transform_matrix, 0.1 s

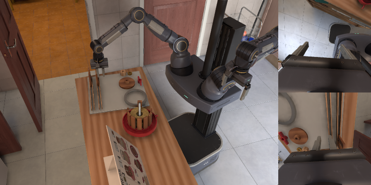R 568 -363 154, 0 0 -100, 93 -37 0, 25. L 180 359 404, 0 0 -100, 0 -100 0, 110. Base. Camera 1014 874 1233, -37 -62 -69, -85 52 0
right matrix: 0.375 0.927 -0.001 0.568 0.927 -0.375 0.003 -0.363 0.003 -0.002 -1.000 0.154; gripper: 0.025
left matrix: 1.000 -0.001 0.004 0.180 -0.001 -1.000 -0.004 0.359 0.004 0.004 -1.000 0.404; gripper: 0.110
base: 0.000 0.000 0.000

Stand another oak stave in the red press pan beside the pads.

right matrix: 0.350 0.937 -0.002 0.573 0.937 -0.350 0.003 -0.414 0.003 -0.003 -1.000 0.147
left matrix: 1.000 -0.001 0.003 0.180 -0.001 -1.000 -0.004 0.359 0.003 0.004 -1.000 0.404
